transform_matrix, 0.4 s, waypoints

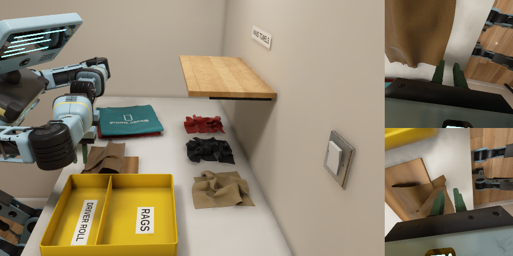R 379 -84 49, -1 0 -100, -100 0 1, 22. L 370 84 43, 0 1 -100, -100 0 0, 22. Base. Camera 627 -1196 661, 12 91 -40, 99 -10 5
right matrix: -0.004 -1.000 -0.008 0.379 -1.000 0.004 0.001 -0.084 -0.001 0.008 -1.000 0.049; gripper: 0.022
left matrix: -0.002 -1.000 -0.004 0.370 -1.000 0.002 0.008 0.084 -0.008 0.005 -1.000 0.043; gripper: 0.022
base: 0.000 0.000 0.000

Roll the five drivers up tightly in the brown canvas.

right matrix: 0.005 -1.000 -0.006 0.419 -1.000 -0.005 0.013 -0.059 -0.013 0.006 -1.000 0.076; gripper: 0.077
left matrix: -0.002 -1.000 -0.005 0.367 -1.000 0.002 0.007 0.102 -0.007 0.005 -1.000 0.065
